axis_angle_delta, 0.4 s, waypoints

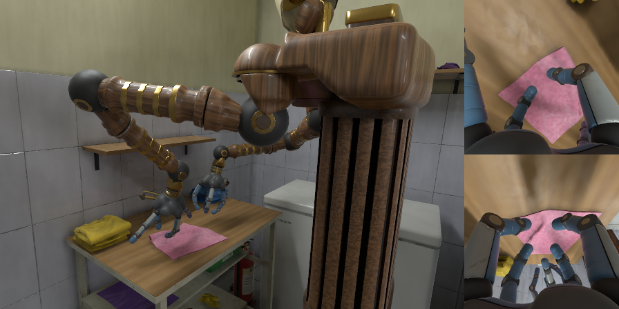R 579 -133 99, 3 36 -93, -66 71 25, 57, tips 0 -39 179, 38 0 179, 0 38 178, -39 0 179. L 587 128 84, 34 -1 -94, 94 -1 34, 34, tips 0 27 179, 146 0 157, 0 -27 179, -146 0 157. Base. Camera -239 828 592, 56 -81 -17, -82 -58 3

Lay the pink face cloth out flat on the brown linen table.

right position: -8.6 4.4 -1.7; rotation: -0.23 0.07 -0.97 2.8; gripper: 5.7; thumb: 0.0 0.0 0.0; index: 0.0 0.0 0.0; middle: 0.0 0.0 0.0; ring: 0.0 0.0 0.0
left position: -5.0 1.3 -1.4; rotation: 0.02 0.89 -0.45 16.5; gripper: 3.5; thumb: 0.0 0.0 0.0; index: 0.0 0.0 0.0; middle: 0.0 -0.1 0.0; ring: -0.1 0.0 0.0
base: 0.0 0.0 0.0
